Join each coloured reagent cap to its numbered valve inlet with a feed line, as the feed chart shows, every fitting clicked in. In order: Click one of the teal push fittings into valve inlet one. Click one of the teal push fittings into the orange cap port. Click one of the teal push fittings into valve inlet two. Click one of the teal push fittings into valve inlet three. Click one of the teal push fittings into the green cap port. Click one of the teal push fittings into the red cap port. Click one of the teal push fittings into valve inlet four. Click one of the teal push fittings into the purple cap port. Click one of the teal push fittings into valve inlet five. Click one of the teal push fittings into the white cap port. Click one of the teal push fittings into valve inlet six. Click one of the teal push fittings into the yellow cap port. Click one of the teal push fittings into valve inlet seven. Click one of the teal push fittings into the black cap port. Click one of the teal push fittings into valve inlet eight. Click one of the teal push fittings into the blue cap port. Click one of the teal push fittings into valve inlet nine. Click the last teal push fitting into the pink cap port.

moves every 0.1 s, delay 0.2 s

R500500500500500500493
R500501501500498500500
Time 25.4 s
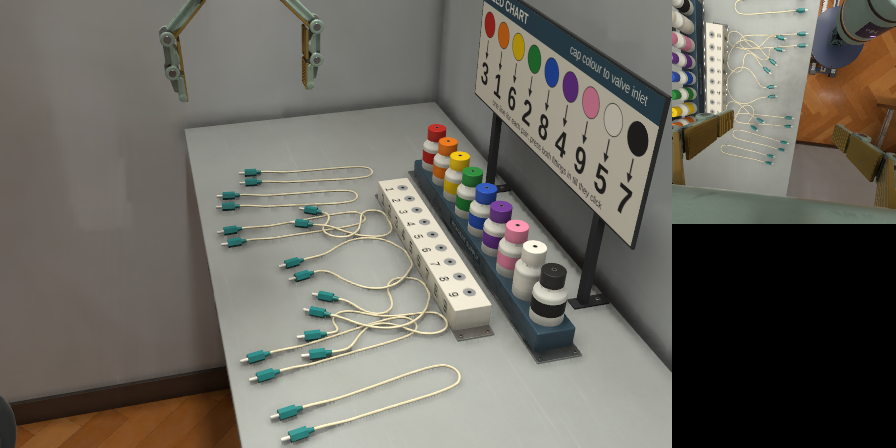C533 R464616522500600500403500476176e418488422

R499502504501494500479
R499505510501489500500
R498507515501485501483
R498512523501482501500
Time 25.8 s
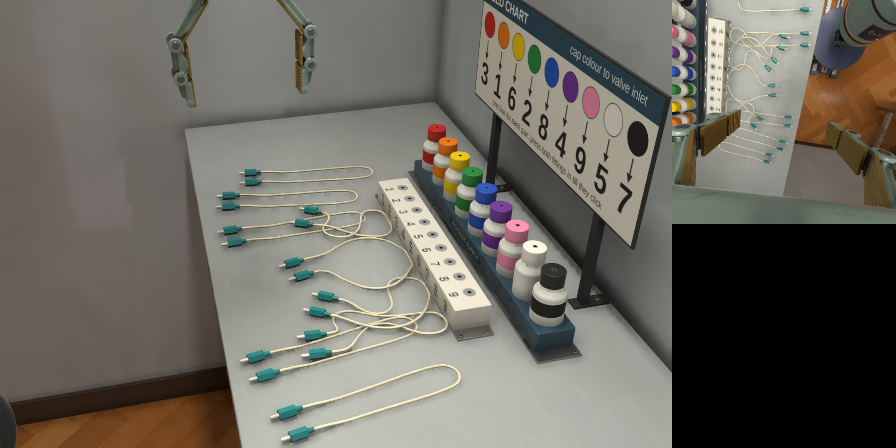C533 R463617523500600501404500471155e418488422

R498515529502481501480
R497519535503481501500
R497522539503481501480
R496524543503481501500
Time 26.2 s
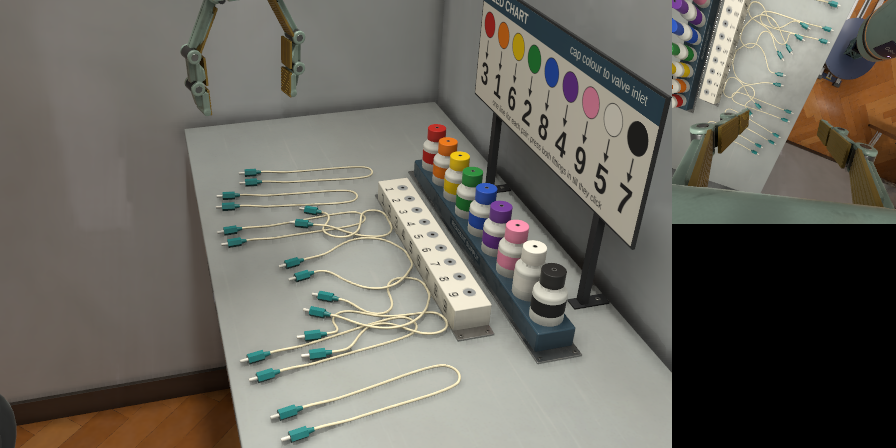C533 R462622533498600501415499447126e420491430

R495526547503481501481
R495528548503481501500
R495530549503481501482
R496531549503482502500
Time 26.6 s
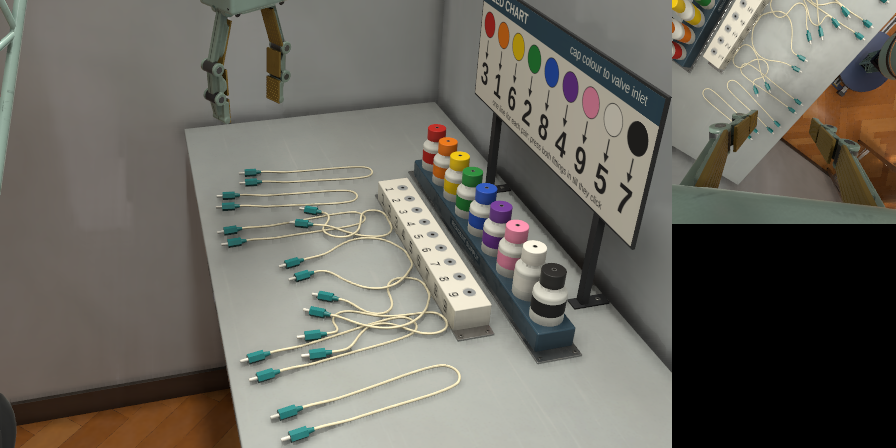C533 R460632551496600502433499426098e424499445

R495531549503482502482
R496532549503482502500
R495532548503482502481
R496533547504482502500
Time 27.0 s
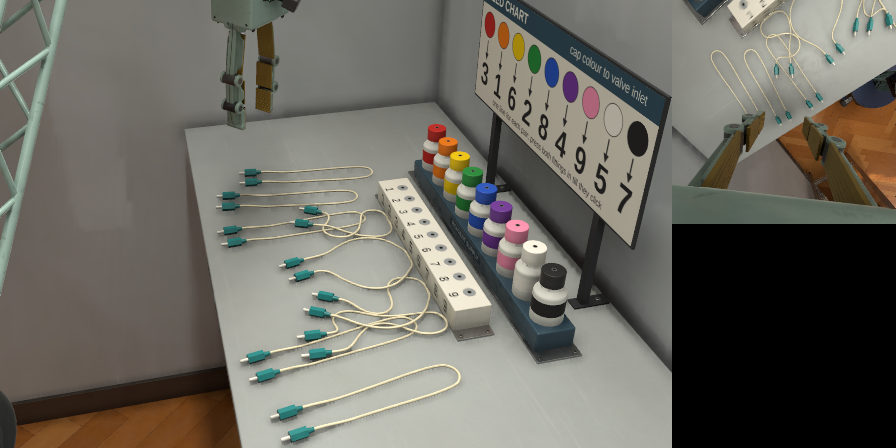C533 R458644571492600501455498411072e429511465

R495534544504481502480
R496534540503481502500
R497534537503481502481
R498532530503482502500
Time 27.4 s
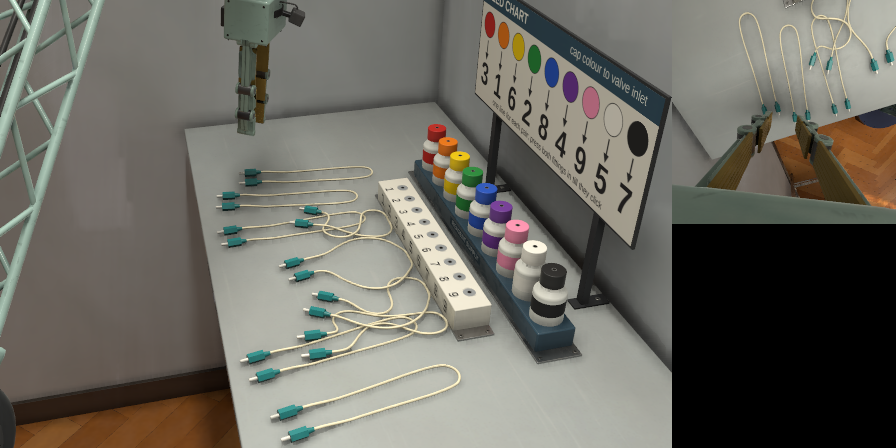C533 R456657589489599500481498402043e432526483

R498529523503482502492
R499526517502486501500
R499523511502492501500
R500514505502496500500
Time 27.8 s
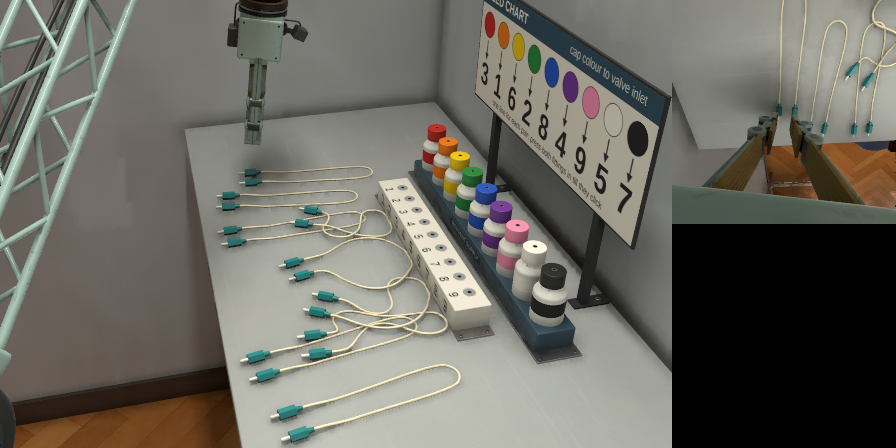C533 R455670600486599497508498400026e434541497

R500506501
R500501500
hold
hold
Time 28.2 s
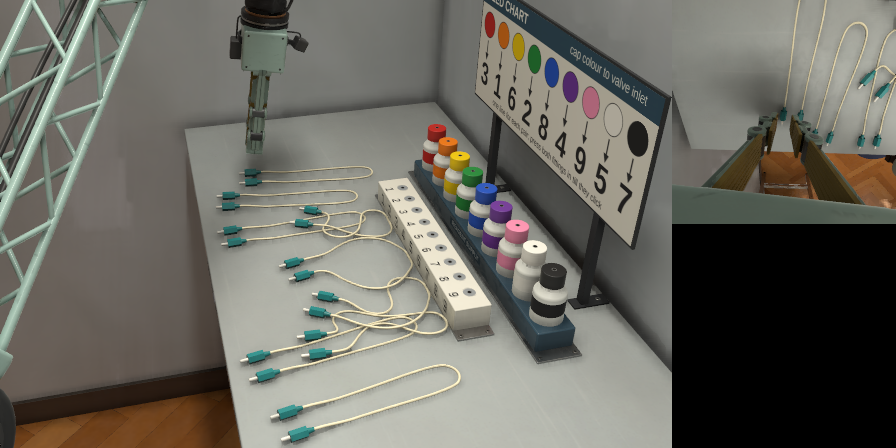C533 R455675603486599497514499401026e435546500

hold
R500502500
R500511500
R499522501
R499530501500501500500
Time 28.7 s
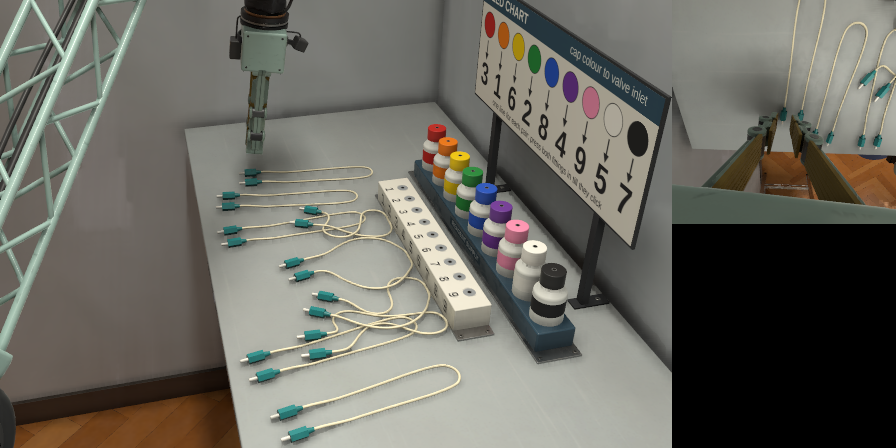C533 R455675602486599498513500401026e435546500

R500529501
R500523500
R500518500
R500510500
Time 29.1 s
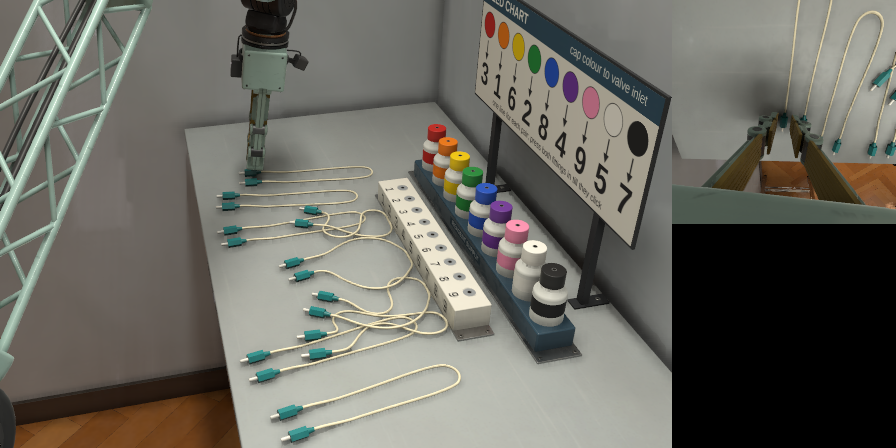C533 R455686603486599498512499401026e436550503

hold
R500502500500500500490
R500502500500500500490
R500502500500500500490
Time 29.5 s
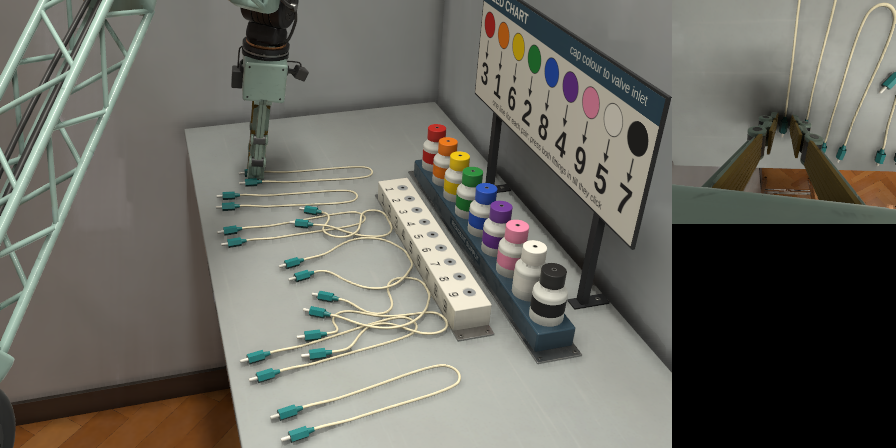C533 R455690603486599498512500401026e436552504

R500502499500500500481
hold
hold
hold
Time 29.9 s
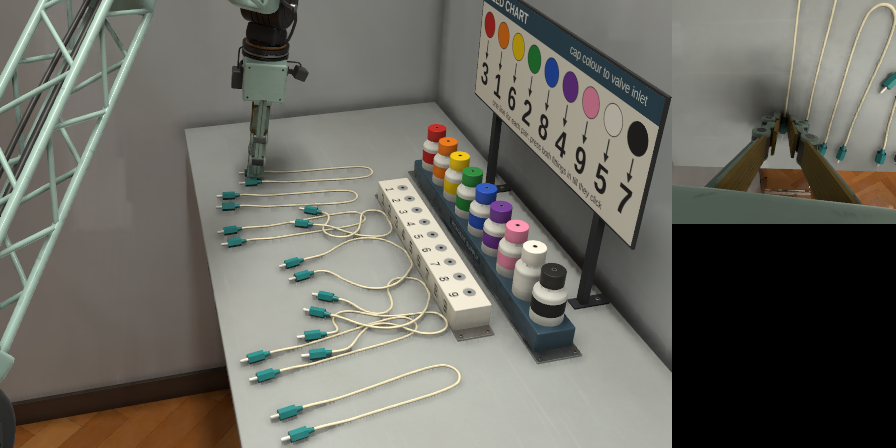C533 R455690603487599498512500401015e436552504

hold
R501491500500500499500
R501481500500500497500
R504474498501499491500
R508477495502499485500
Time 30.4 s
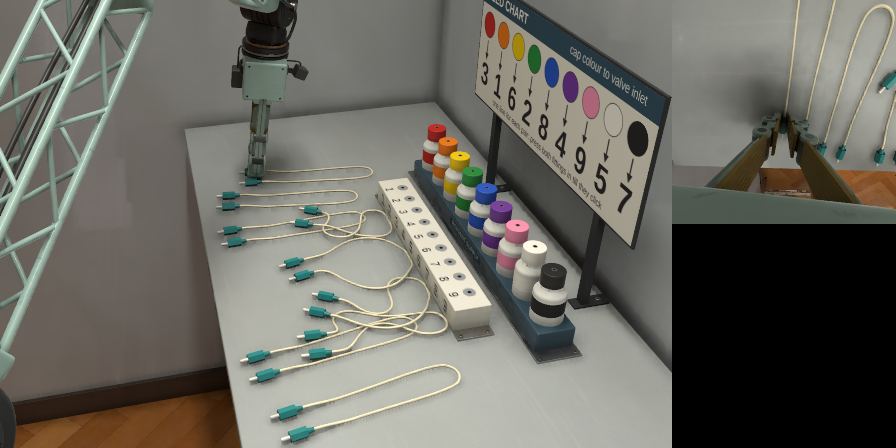C533 R455688603487599498512500401014e436551504

R514478493502498480500
R519478491502498479500
R522479489502499478500
R526480486502499478500
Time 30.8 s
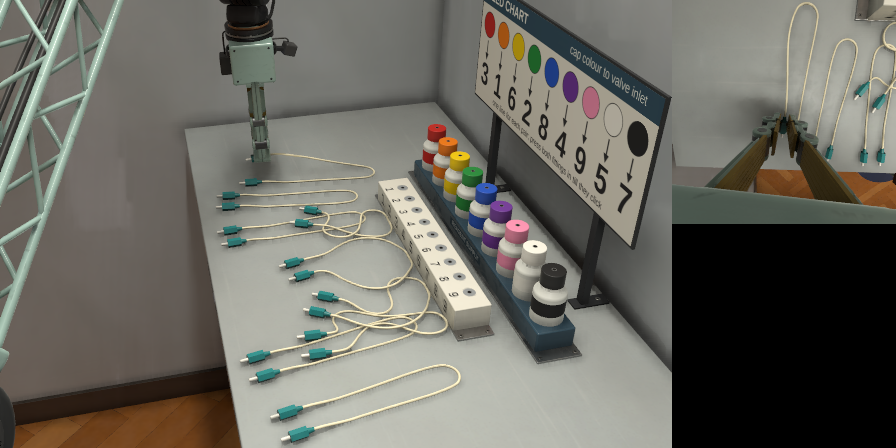C533 R459679601506600502514501401014e429541498

R529481484502499477500
R533482483502498477500
R535484482503499478500
R536485480503499478500
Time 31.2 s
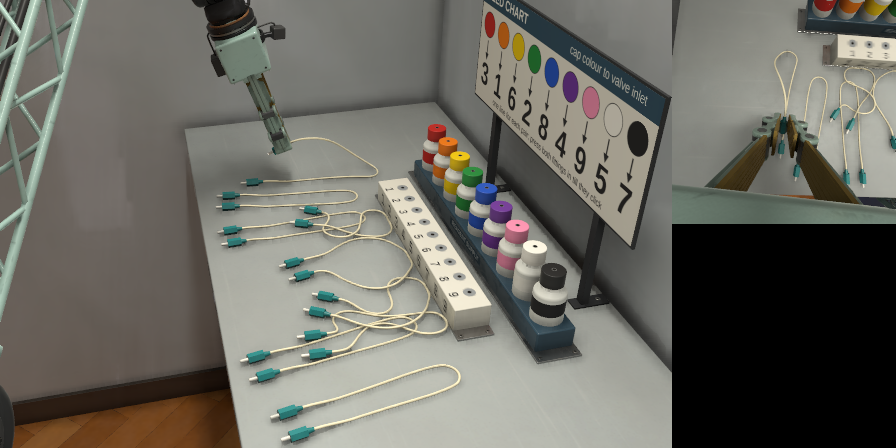C533 R470671595534594506516501401014e422532492

R538487479503499478500
R539488479503499477500
R540490479503499478500
R539491480503499478500
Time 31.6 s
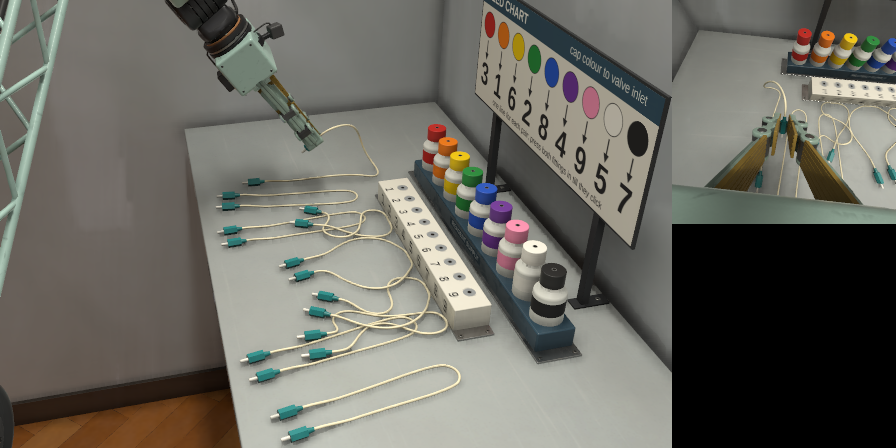C533 R485666587558581512519501402014e419525486

R538494480503499478500
R537497481504500477500
R536500482504500477500
R534502483504499478500
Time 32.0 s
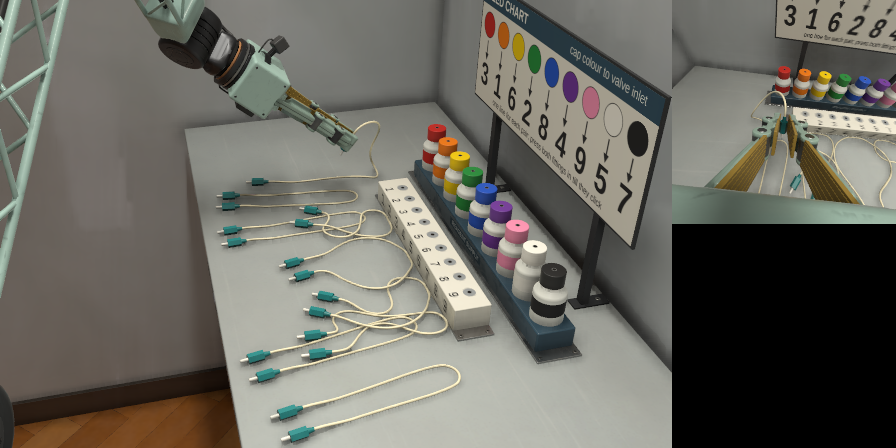C533 R501663578578561517521500402014e419524485

R531505485504499478500
R529507486505499478500
R526512488505500478500
R523516489504500480500
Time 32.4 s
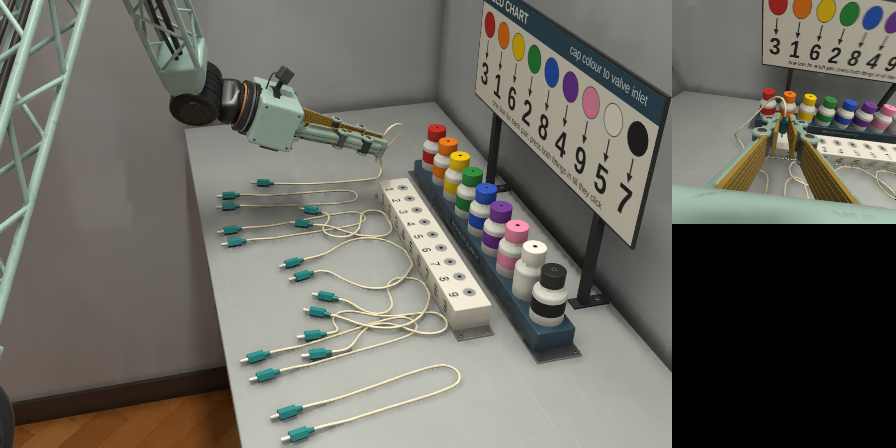C533 R515663572591536522523500403014e423532491

R516520493503500486500
R511521496
R505515498
hold
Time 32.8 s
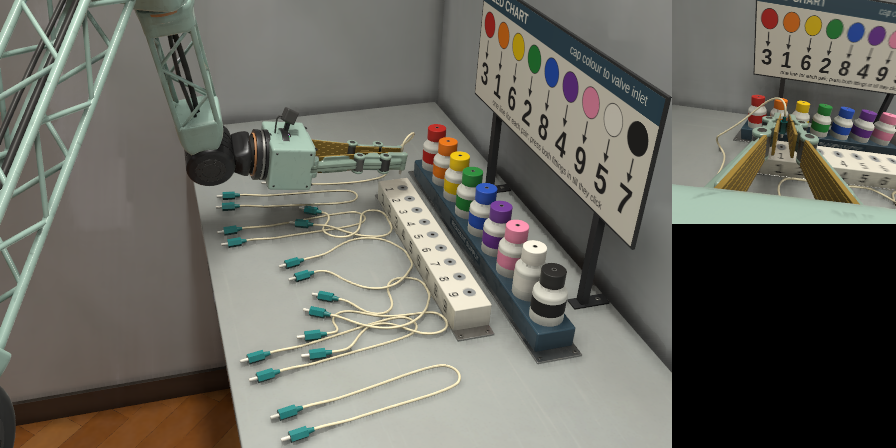C533 R523670568596515524524500403014e430547503

hold
hold
hold
hold
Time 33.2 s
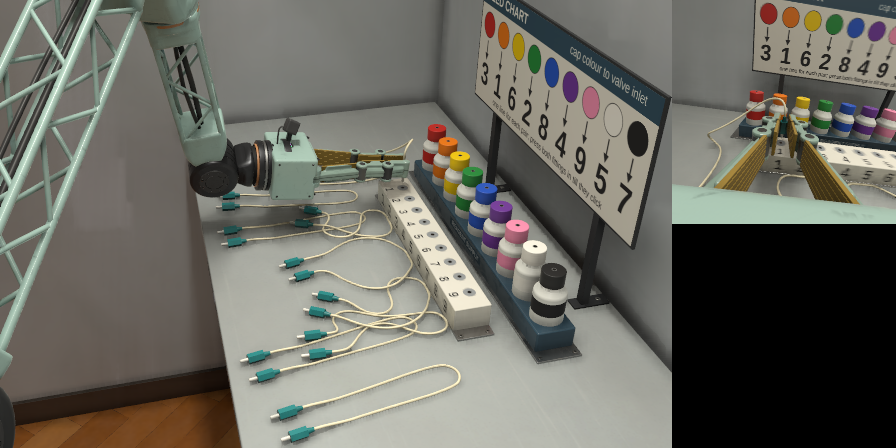C533 R524673568596513524524500403014e431552505

hold
hold
R501506500500500499500
R501511500500500498500
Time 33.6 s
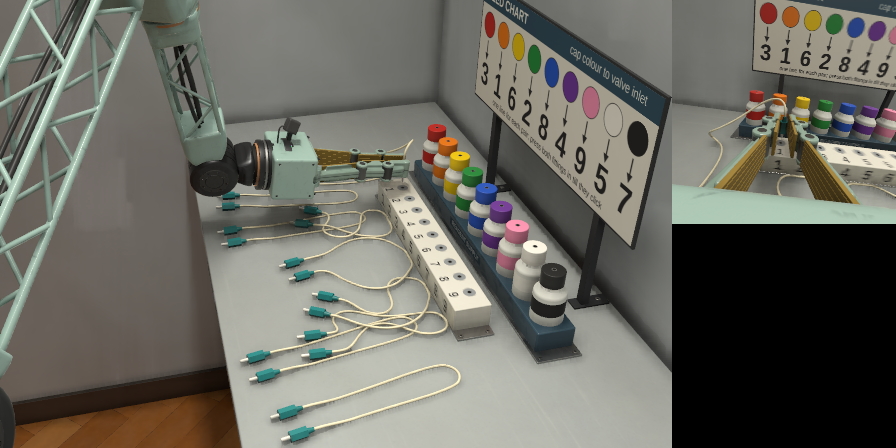C533 R524673568596514524524500403014e431551505

R501513501
R500509500
R500505500
hold
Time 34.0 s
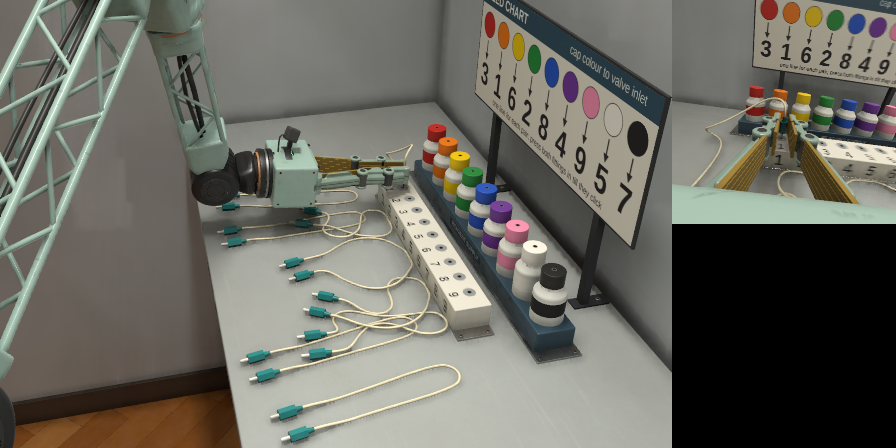C533 R524676568597512523524500403014e432555508

hold
R501502500
hold
R501503500
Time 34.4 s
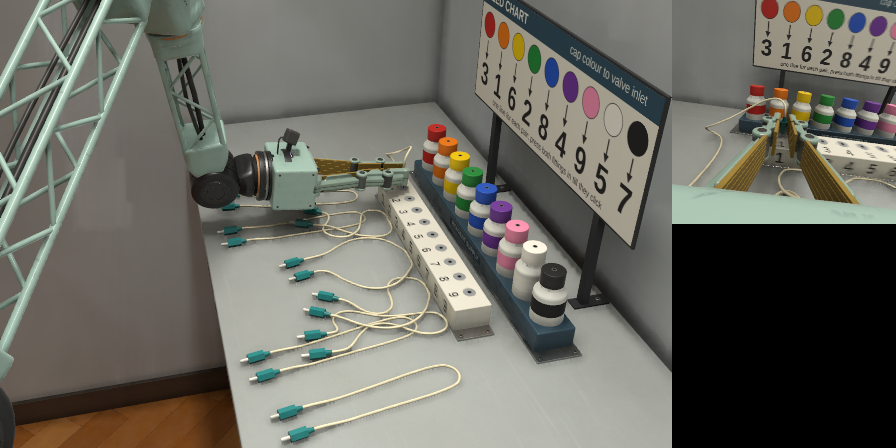C533 R524677568596512524524500403014e432556508

R501506500
R501510500
R501512500
R501512500
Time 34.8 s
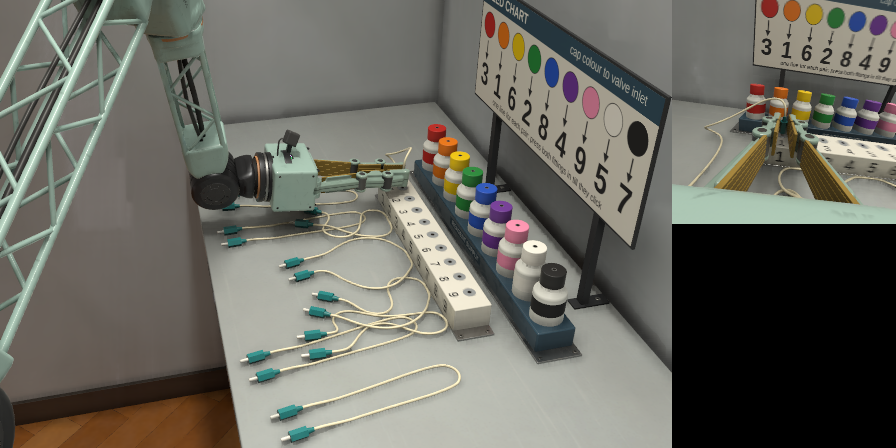C533 R524678568596511524524500403014e432557509

hold
hold
R502507500
R502505500
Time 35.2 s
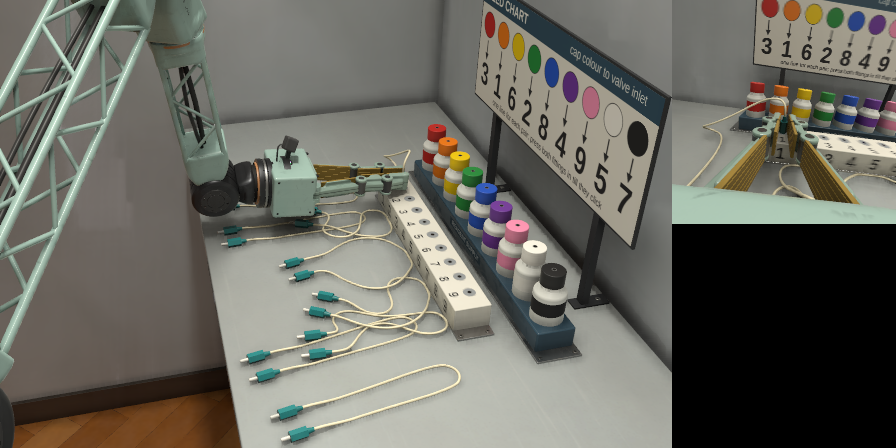C533 R524679568597510524524500403014e432560511

R502501500
R501499500
R501499500
hold
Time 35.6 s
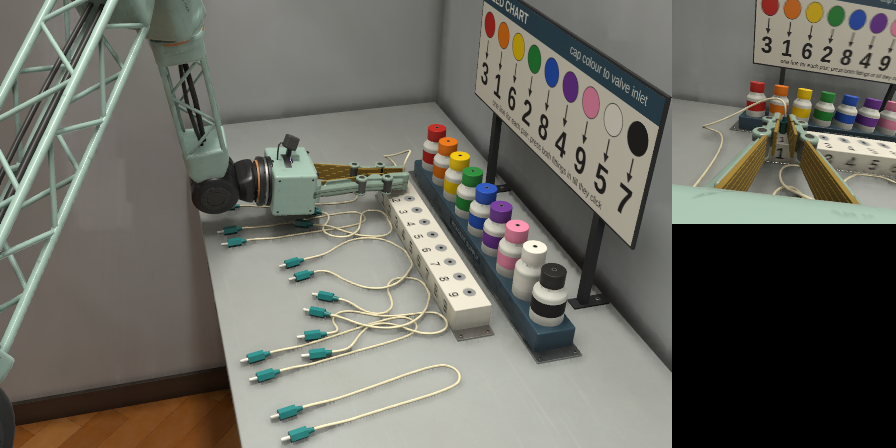C533 R524679568597511524524500403014e432559510

R501501500
hold
hold
hold
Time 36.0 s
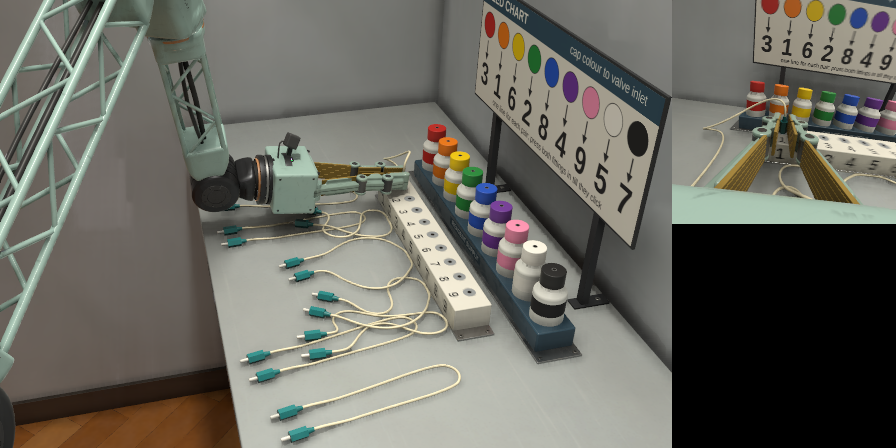C533 R524679568596512524524500403014e432558509

hold
hold
R501501500500500500512
hold
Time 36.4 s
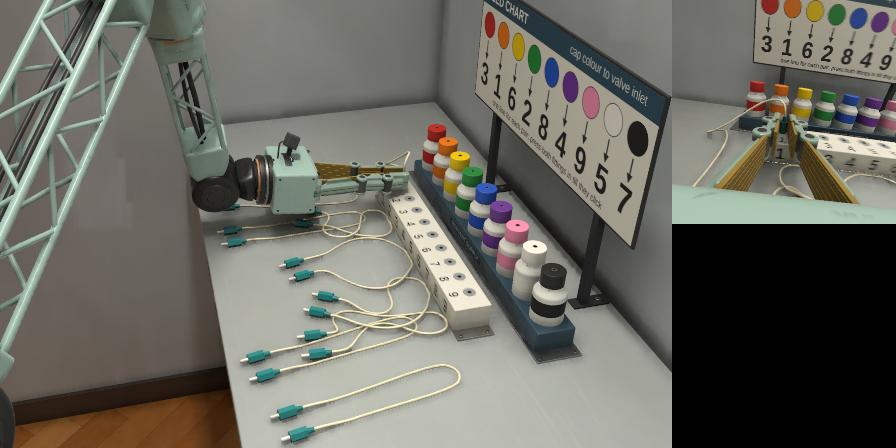C533 R524679568596512524524500403014e432558509

hold
hold
hold
R495497499500500502500
R491492498499500504500
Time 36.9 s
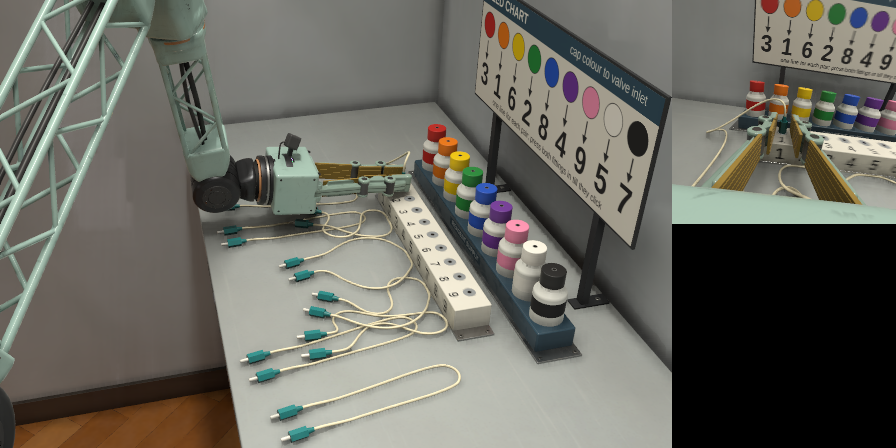C533 R524679568596512524524500403027e433558509

R489484498498501509500
R491480500496501514500
R489479502496502518500
R487481504495502521500
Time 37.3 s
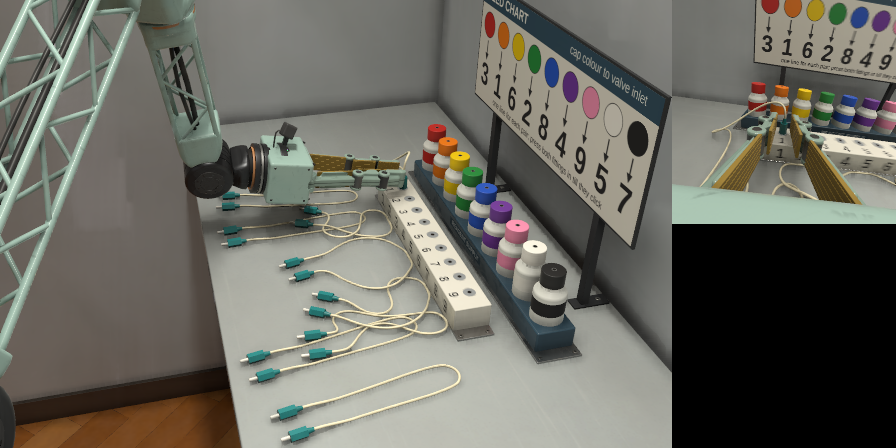C533 R521675568595520523523500403027e430552506

R484483506495501521500
R482483507496501521500
R480487508496501521500
R479489510496501522500
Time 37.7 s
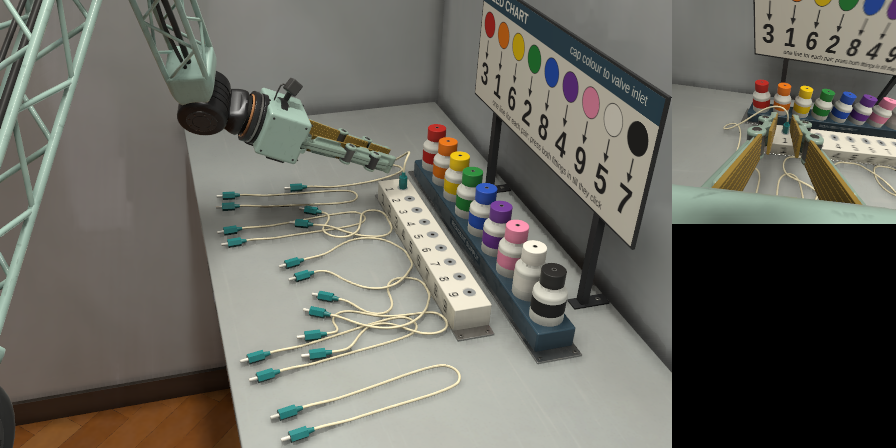C533 R515668569588545519521499402027e426533492

R478492511496501521500
R477494511497501521500
R477497511497501520500
R478498511497501520500
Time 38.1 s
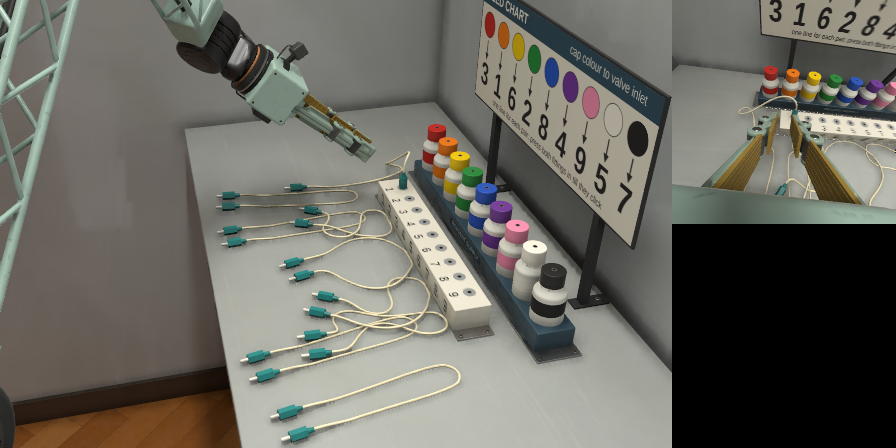C533 R506664573572568514519499402027e424523482

R477501512497500521500
R476503512497501521500
R476505512497501521500
R477507511496501521500
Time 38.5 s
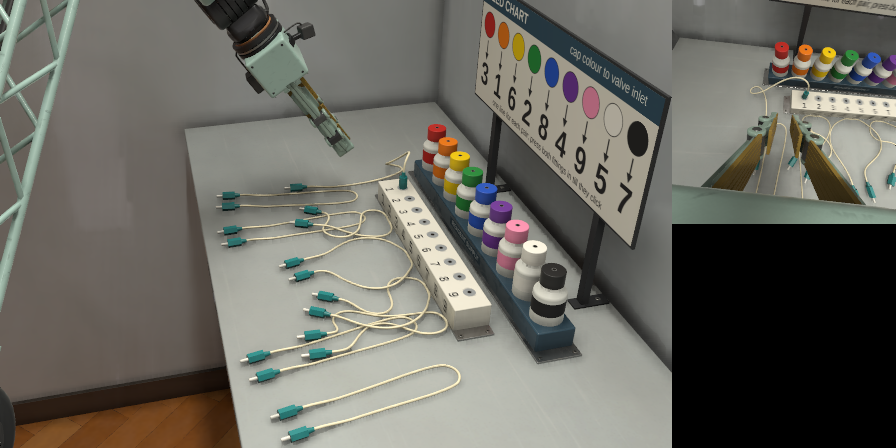C533 R496663578552585509518500402027e426521479

R479508510497501522500
R479510510497501522500
R482512509497501522500
R484514507497501522500
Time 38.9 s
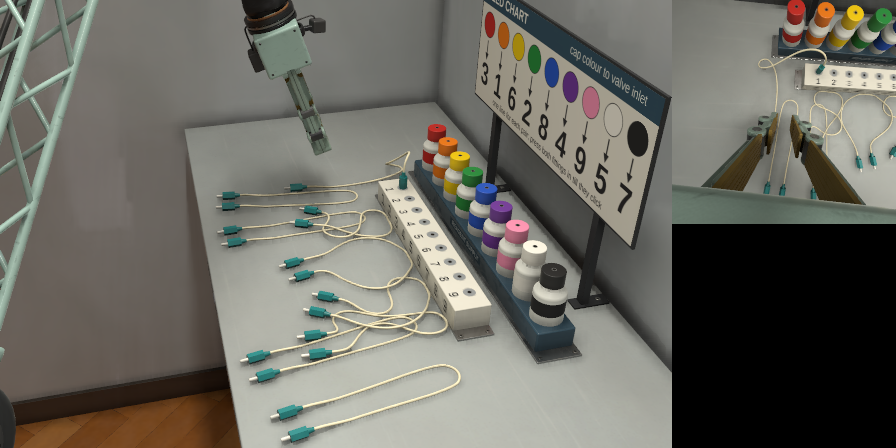C533 R487665583528596504516499401027e431524481

R487515505498501521500
R489515504498501521500
R491515503498501517500
R495517502499501512500
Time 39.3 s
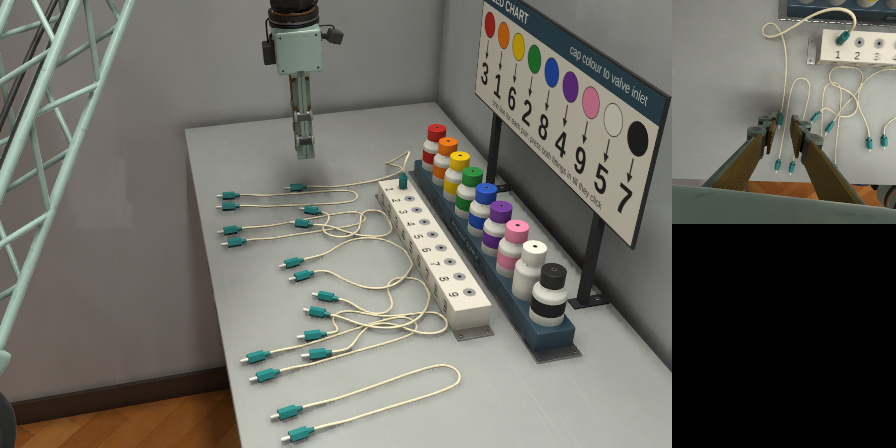C533 R480670586501600500515500401027e440532487

R496513500500500507500
R500507499500500504500
hold
hold
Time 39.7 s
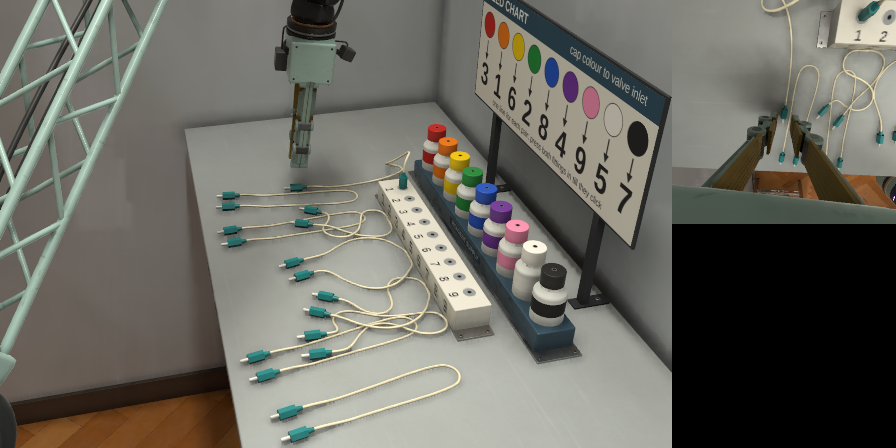C533 R478675587487599498515500401027e447540491

hold
hold
R501511500
R502522501500501500500
R502531501
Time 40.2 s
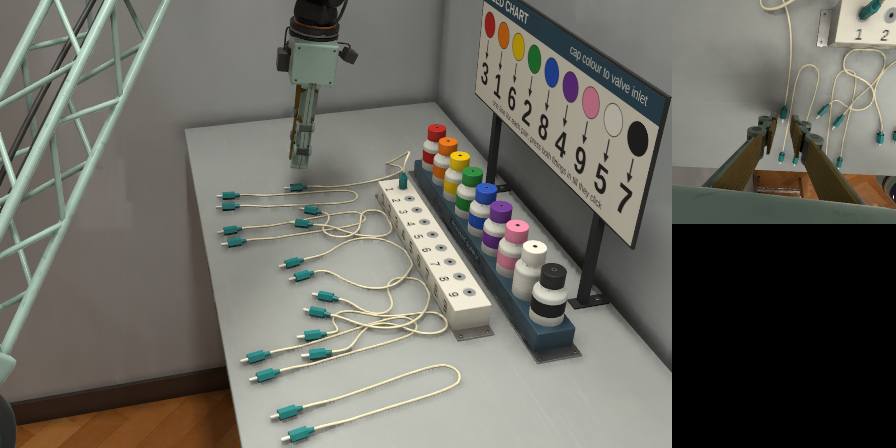C533 R478675587486599498514500401027e448540491

R501529500
R501523500
R501517500
R500510500
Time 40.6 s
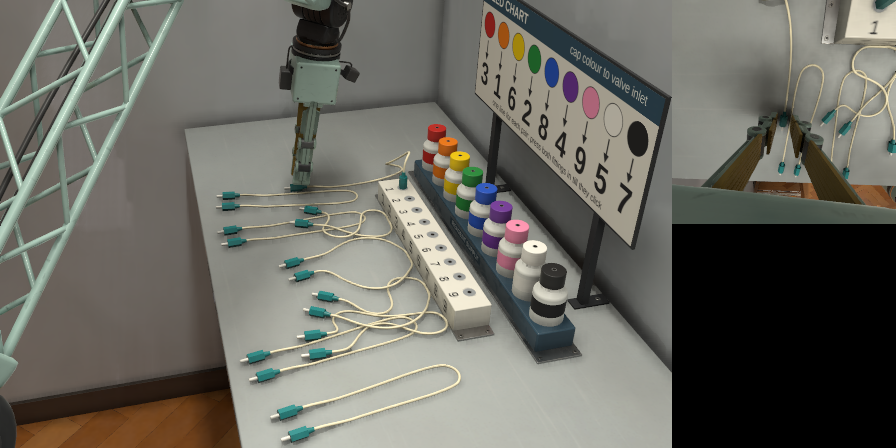C533 R479686587486599498513500401026e449545494

hold
R500504500500500500474
R500504500
hold
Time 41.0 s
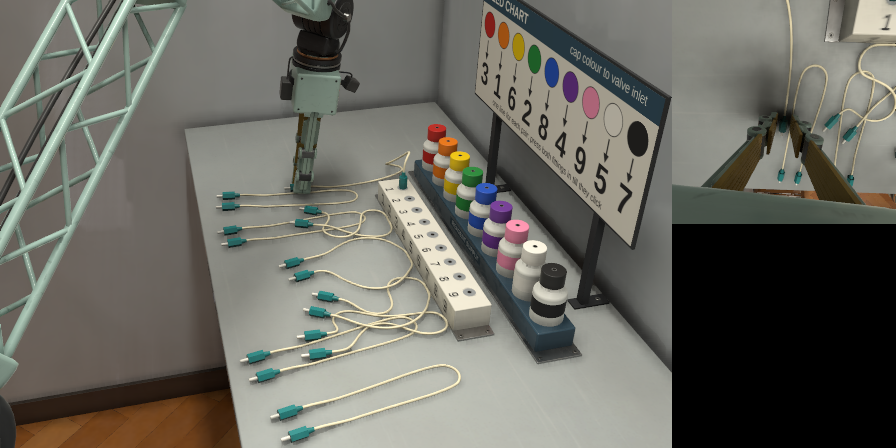C533 R479689587486599498513500401026e450546495

hold
R499504501501500500500
hold
hold
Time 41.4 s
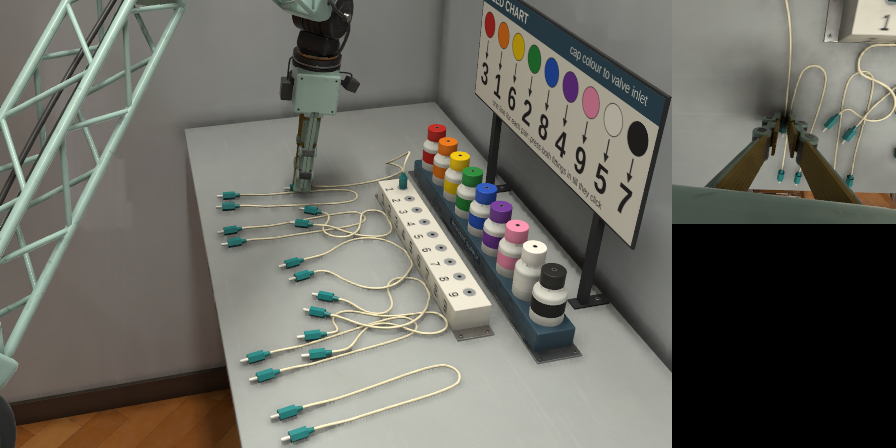C533 R479690587486599497513499401014e450547495

hold
R500492500
R500481500501500498500
R503469499501499492500
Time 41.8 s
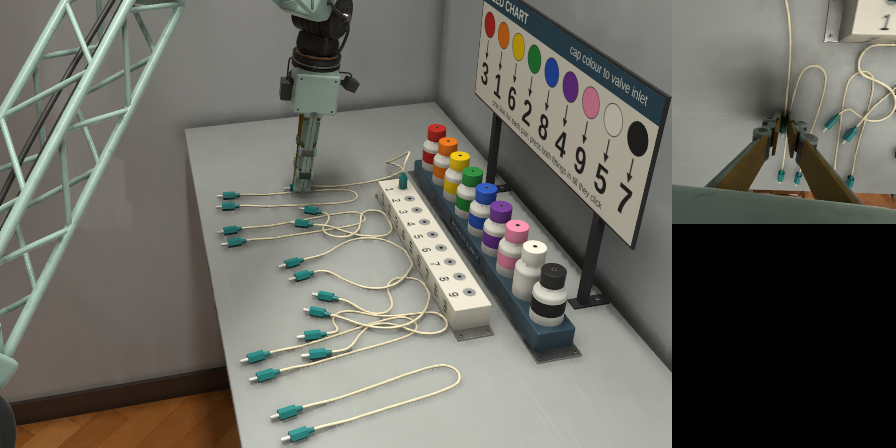C533 R479690587486599498513500401013e450546495

R507465499501499485500
R513464498502499481500
R516465497502499479500
R521467497502498478500
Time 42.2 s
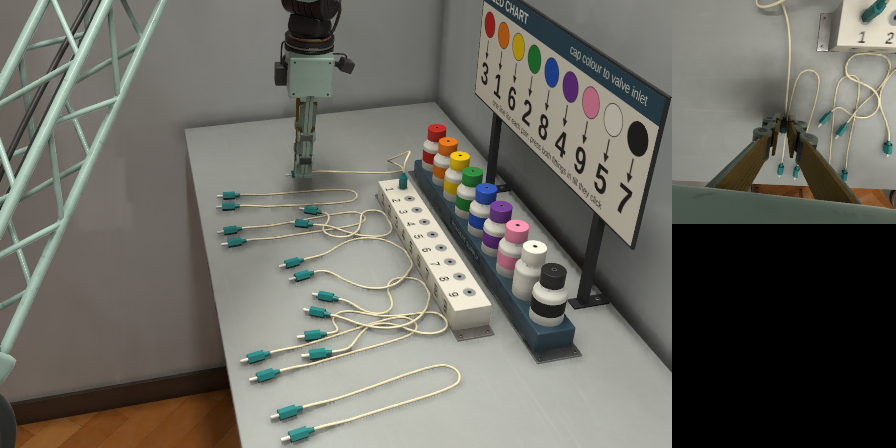C533 R481680587495600500514501401013e445539491

R524468497502499478500
R528470496502499478500
R531471495503499477500
R533473495503499477500
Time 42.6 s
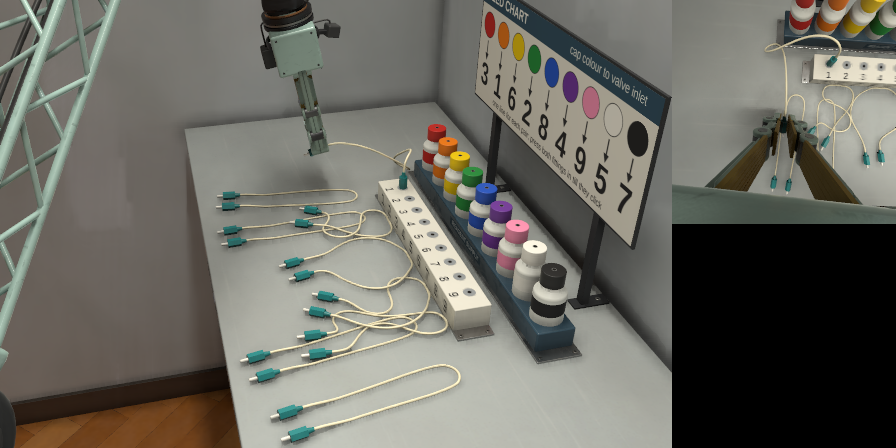C533 R489666585522597504516501401013e435528484

R534474495503499477500
R536477495503499478500
R538479495503499477500
R539481494504499477500
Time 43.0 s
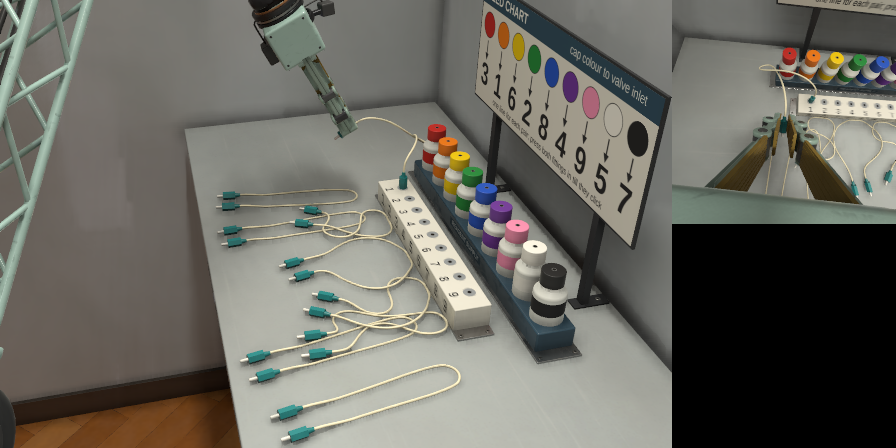C533 R502655583548587509518500402013e430522479

R538483494504499477500
R537487494504499478500
R536490495504499478500
R535493495504499477500
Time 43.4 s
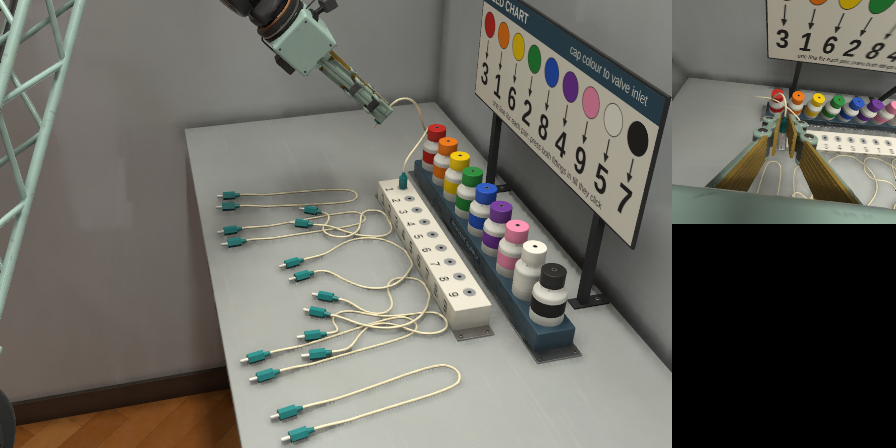C533 R518648581571569514520500402013e429520477

R533495496505499477500
R530499497505499477500
R528504497505499478500
R525508498505499478500
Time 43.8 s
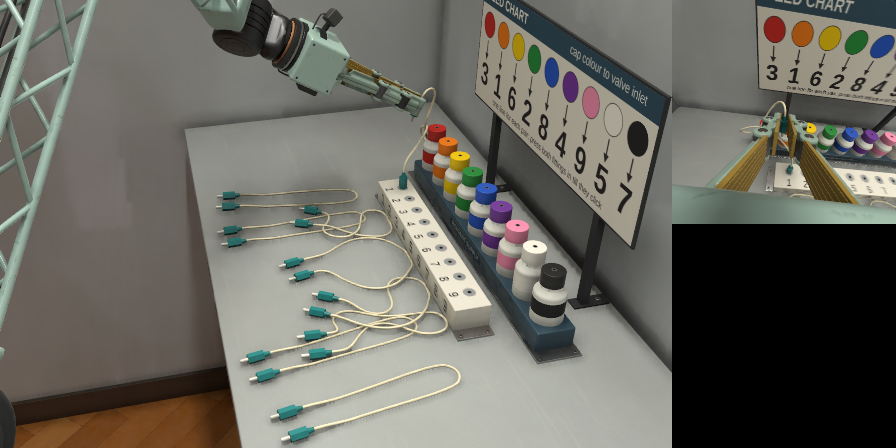C533 R532644578587546519522500402013e432524481

R521512498505498480500
R516517499503499486500
R511519500
R506514500
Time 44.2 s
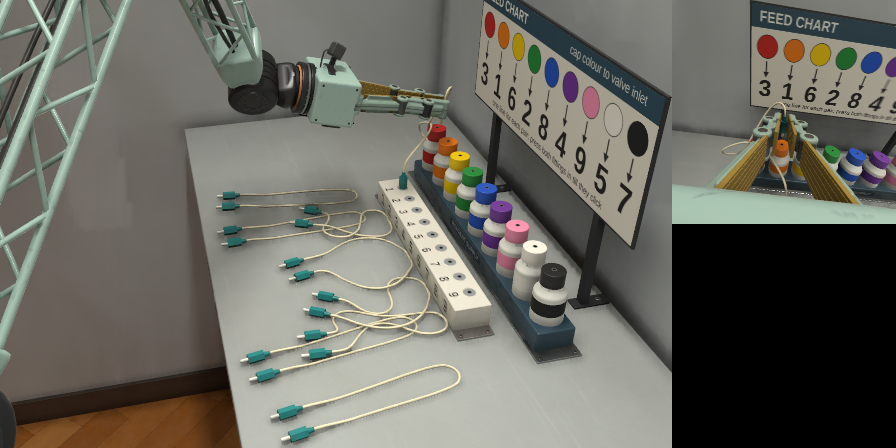C533 R542647577595520523524500403013e438536491

R502506500
hold
hold
hold
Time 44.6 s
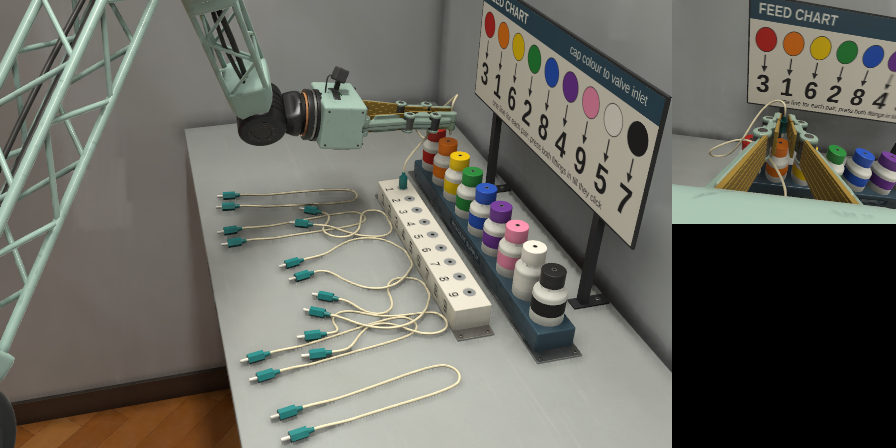C533 R545653577596514523524500403013e441543496

hold
hold
R499505500500500499500
R498510501501500498500
R498513501
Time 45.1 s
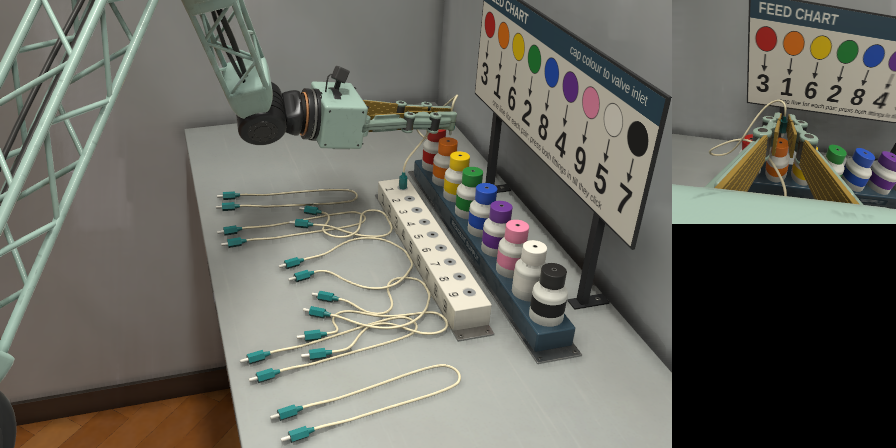C533 R545653577596514523524500403013e441543495

R500510500500500498500
hold
R501503500
R501502500
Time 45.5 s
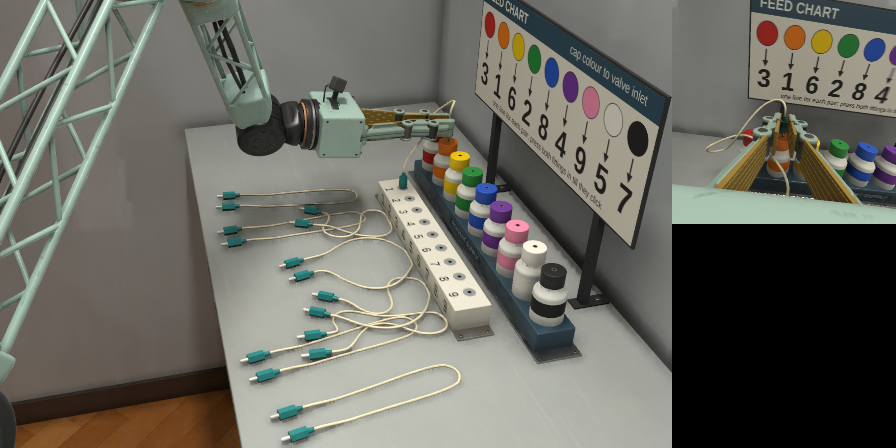C533 R545656577596512524524500403013e442546498

hold
hold
R501505500
R501509500
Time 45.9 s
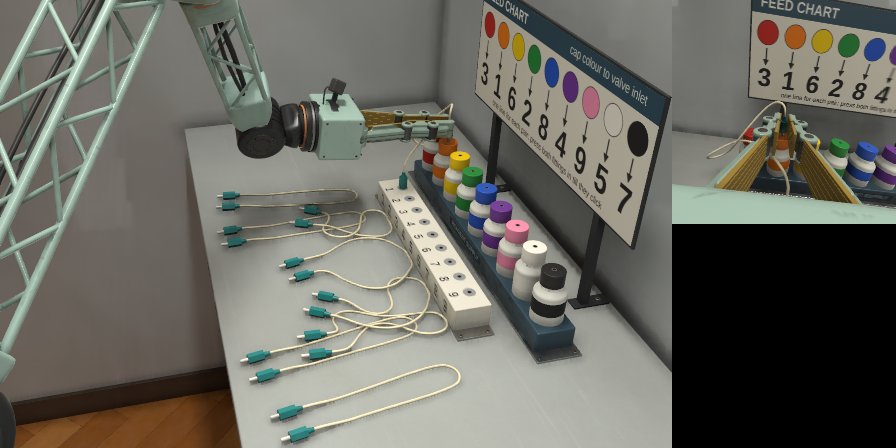C533 R545657577596512524524500403013e442547499

R501512500
R501512500
R501512500
hold
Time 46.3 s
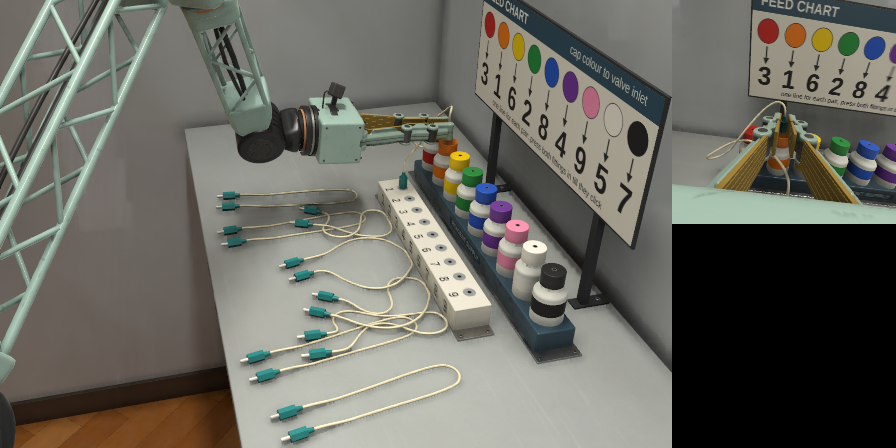C533 R544659577597510524524500403013e442548500

hold
R501503500
R501500500
R501499500
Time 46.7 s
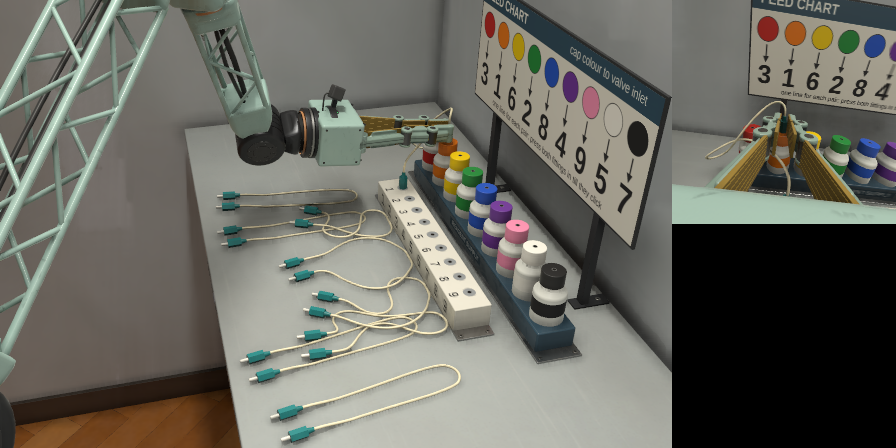C533 R545659577597510524524500403013e442549500

hold
hold
R500501500
hold
hold
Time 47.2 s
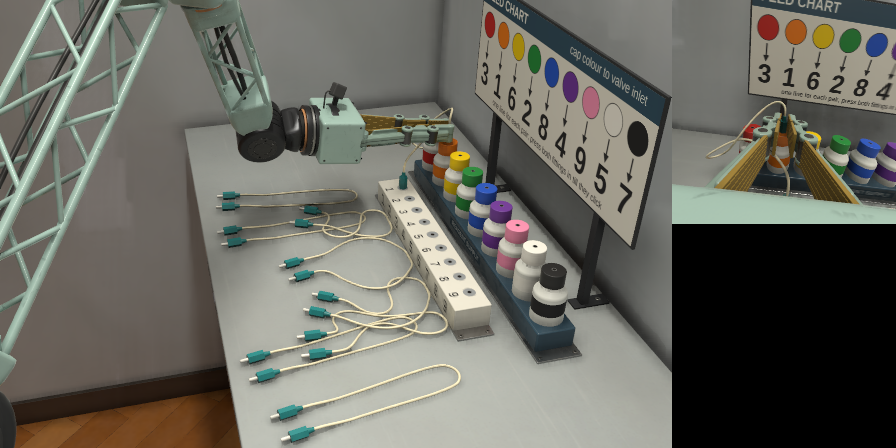C533 R545659577596512524524500403013e442548499

R501501500500500500513
hold
hold
hold
